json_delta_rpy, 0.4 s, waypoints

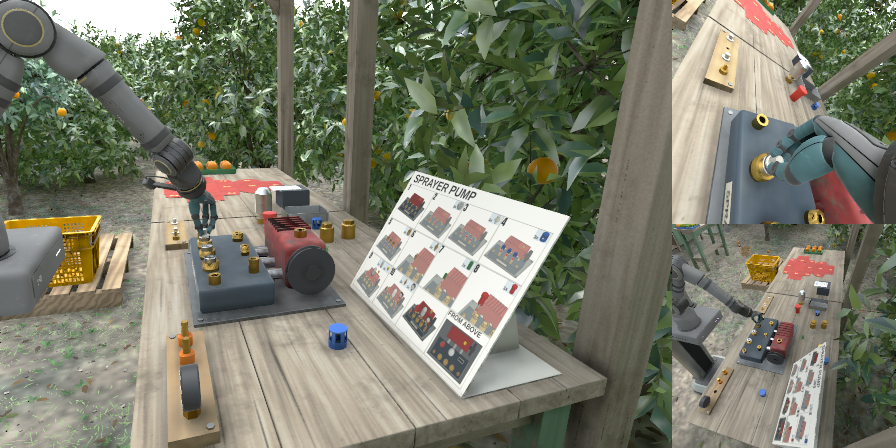R 476 152 106, 1 1 -100, 64 76 1, 5, tips 13 28 104, 20 46 105, 5 47 104. Base. Camera 403 -913 412, 35 90 -27, 94 -35 3

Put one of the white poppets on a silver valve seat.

{"arm": {"position": {"x": 0.4, "y": 0.2, "z": 0.7}, "rotation": {"roll": -0.1, "pitch": 0.1, "yaw": 0.0}, "grip": 0.15, "thumb": {"thumb_x": -0.4, "thumb_y": -3.4, "thumb_z": -0.4}, "index": {"index_x": 0.1, "index_y": 4.6, "index_z": 0.1}, "middle": {"middle_x": 0.0, "middle_y": 4.4, "middle_z": -0.1}}, "base": {"forward": 0.0, "left": 0.1, "turn_left": 0.0}}
